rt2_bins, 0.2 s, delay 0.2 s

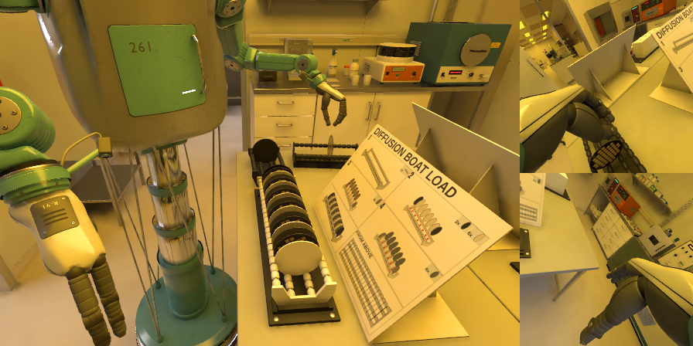R 487 -274 212, 0 0 -100, 100 0 0, 96, tips 15 -12 123, 21 106 124, 4 106 125. L 231 529 191, 21 -21 -96, -80 -59 -5, 7, tips 15 -36 125, 21 -58 125, 4 -58 125. Base. Camera 787 -267 517, -66 56 -50, 64 77 1

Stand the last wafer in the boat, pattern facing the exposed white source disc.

0 128 128 128 128 128 128 0 128 128 128 128 128 128 128 128 128 118 143 112 129 127 142 236 128 128 128 128 128 128 128 128 128 128 128 128
